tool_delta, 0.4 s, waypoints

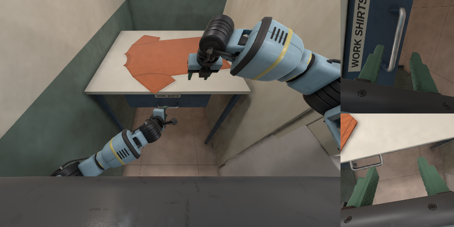R 120 318 424, 0 90 43, 100 -1 0, 60. L -28 527 389, 25 48 84, 0 87 -50, 40. Base. Head 0 54. Camera 596, 0 81 58, 100 0 0

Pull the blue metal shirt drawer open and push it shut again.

R500500500 L499503567500500500500 E500500
